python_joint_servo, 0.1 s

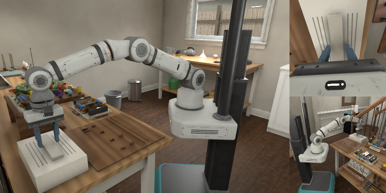R joints -39 60 47 0 72 84, 626 466 84, 1 1 -100, 70 71 2, 45. Torso joints 406. Base. Camera 257 1040 459, 5 -94 -33, -100 -6 0
arm.servo_j([-0.689, 1.039, 0.824, 0.002, 1.262, 1.468])
arm.gripper.move(0.045)
torso.move(0.406)
base.move(0.000, 0.000, 0.000)

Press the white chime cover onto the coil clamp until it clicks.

arm.servo_j([-0.689, 1.050, 0.834, 0.002, 1.240, 1.468])
